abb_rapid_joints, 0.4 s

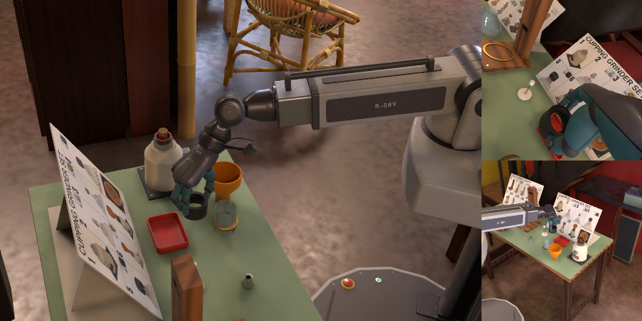R joints -21 81 54 28 -55 -50, 582 298 147, 0 0 -100, 49 87 0, 52, tips 15 13 122, 24 80 123, 6 80 123, -8 29 64, -17 31 56. Torso joints 708. Camera 229 1256 1132, 19 -74 -64, -95 -30 6
MoveAbsJ [-21.4,81.3,54.3,27.9,-54.5,-50.0], vmax, fine, tool0;
g_MoveTo 52.1;
Set_thumb [15.2,12.6,122.4];
Set_index [24.2,79.7,123.2];
Set_middle [5.9,79.8,122.7];
Set_ring [-7.6,28.7,64.2];
Set_little [-16.6,31.4,56.4];
Set_torso [707.9];

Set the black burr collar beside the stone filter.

MoveAbsJ [-31.3,72.7,36.8,8.6,-36.2,-13.3], vmax, fine, tool0;
g_MoveTo 37.2;
Set_thumb [17.0,35.5,117.0];
Set_index [22.3,65.2,121.8];
Set_middle [5.6,67.6,119.7];
Set_ring [-7.8,28.8,62.6];
Set_little [-16.6,30.6,57.9];
